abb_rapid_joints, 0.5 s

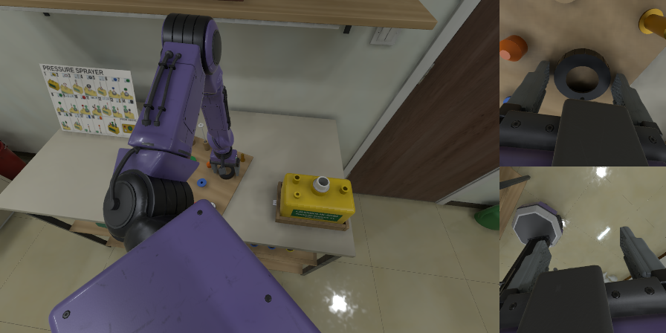R joints 153 6 -54 79 48 -96 -26, 416 -569 465, 0 0 -100, 0 -100 0, 94. L joints 123 34 -21 109 9 -9 -3, 336 466 25, 0 0 -100, 64 -77 0, 85. Torso joints 823. Base. Head 48 56. Camera 98 53 747, 37 42 -83, 74 -67 0
T_ROB_R: MoveAbsJ [152.6,5.8,-53.9,79.2,47.9,-95.8,-26.2], vmax, fine, tool0;
T_ROB_R: g_MoveTo 94.0;
T_ROB_L: MoveAbsJ [122.5,33.7,-20.6,109.2,8.6,-8.6,-3.3], vmax, fine, tool0;
T_ROB_L: g_MoveTo 84.5;
Set_torso [823.1];
Set_base [0.0,0.0,0.0];
Set_head [48.1,56.0];

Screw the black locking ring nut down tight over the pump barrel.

T_ROB_R: MoveAbsJ [152.6,5.9,-53.9,79.2,47.8,-95.8,-26.3], vmax, fine, tool0;
T_ROB_L: MoveAbsJ [125.9,31.7,-22.2,111.6,9.5,-9.7,-2.1], vmax, fine, tool0;
T_ROB_L: g_MoveTo 63.5;
Set_base [-0.3,0.0,0.0];
